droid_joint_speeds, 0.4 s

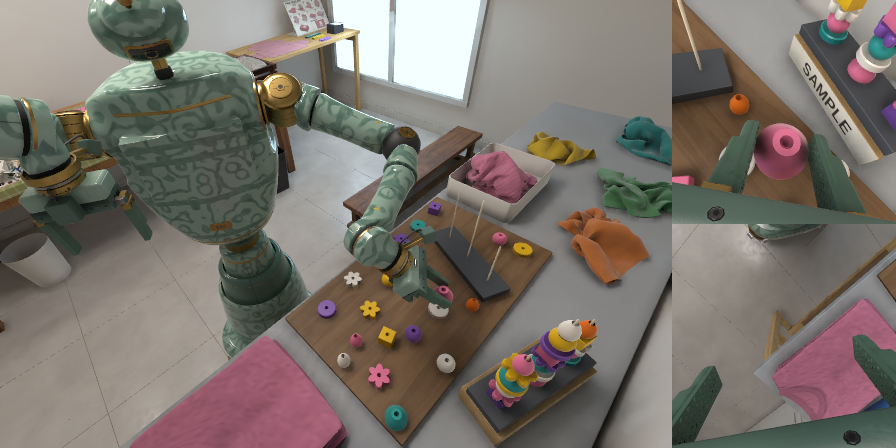R joints 127 32 -97 110 -98 110 -139, 398 -106 370, 0 0 -100, 0 100 0, 110. L joints 62 59 -70 99 65 -119 -34, 523 482 149, 30 69 -66, 92 -39 1, 42. Torso joints 345. Base. Camera 867 227 733, -72 10 -68, 22 97 -9

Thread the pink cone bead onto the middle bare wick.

[0.00, 0.00, 0.00, 0.00, 0.00, 0.00, 0.00, 0.00, 0.00, 0.62, 0.16, 0.51, 0.52, -0.32, 0.30, 0.72, 0.000, 0.000, 0.000, 0.000]
